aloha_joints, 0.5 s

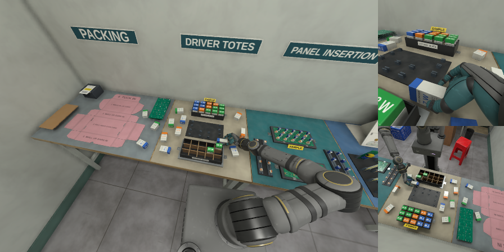R joints 75 78 55 112 -29 3 -8, 496 -13 22, 5 64 -76, 100 -8 -1, 23, tips 13 13 105, 13 61 105, 6 37 59. Torso joints 539. Base. Camera 14 167 751, 62 7 -78, 12 -99 0
[1.309, 1.359, 0.966, 1.948, -0.511, 0.052, -0.148, 0.29, 0.013, 0.013, 0.105, 0.013, 0.061, 0.105, 0.006, 0.037, 0.059, 0.539, 0.000, 0.000, 0.000]

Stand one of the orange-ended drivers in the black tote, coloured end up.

[1.255, 1.231, 0.973, 2.021, -0.454, -0.008, -0.086, 0.26, 0.012, 0.016, 0.104, 0.013, 0.063, 0.105, 0.006, 0.037, 0.061, 0.539, 0.000, 0.000, 0.000]
